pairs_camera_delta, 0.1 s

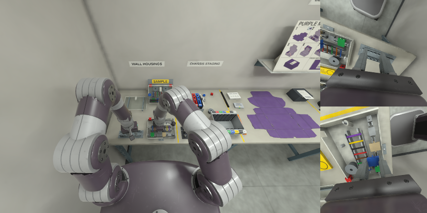R -1 177 846, 1 62 79, -1 79 -62, 32. L -185 189 778, 0 63 78, -98 16 -12, 37. Base. Head 0 52. Camera 846, 0 -62 -78

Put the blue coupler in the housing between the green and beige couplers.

R: position x=-15 y=+21 z=+10 rotation rx=-0.1 ry=-1.0 rz=-0.5 grip=-12 | L: position x=+0 y=+0 z=+0 rotation rx=+0.0 ry=-0.1 rz=+0.0 | base forward=+0 left=+0 turn_left=+0.0
